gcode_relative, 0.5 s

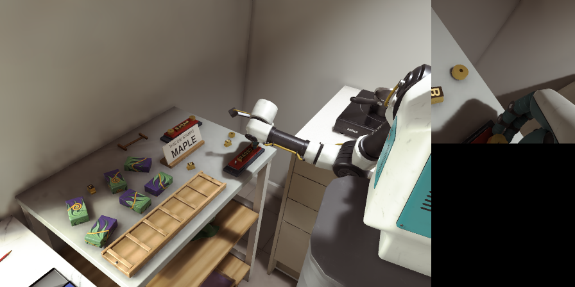R 438 -484 904, 1 0 -100, 24 -97 0, 18, tips 15 30 124, 24 64 125, 6 63 125, -10 41 57, -22 41 51. Base. Camera 144 561 1654, 33 -75 -58, -90 -43 4

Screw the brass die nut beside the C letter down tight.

G91 G1 X0.7 Y-0.3 Z-0.8 A-0.2 B0.0 C-55.2 S3.8
M100 (ring) 0.4 1.3 -1.5
M100 (little) -0.7 1.7 -1.4
